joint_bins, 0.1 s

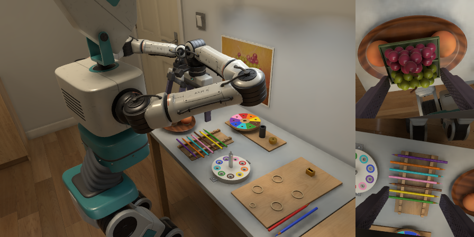R joints 106 45 -86 123 -73 96 -91, 350 -160 168, 0 0 -100, 18 98 0, 99. L joints 98 22 -98 88 -66 97 -125, 400 91 99, -34 6 -94, -18 -98 0, 98. Torso joints 299. Base. Camera -291 -864 702, 52 69 -50, 76 -64 -9

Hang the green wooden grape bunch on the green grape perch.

128 128 128 128 128 128 128 196 132 128 131 127 132 133 129 196 128 128 128 128
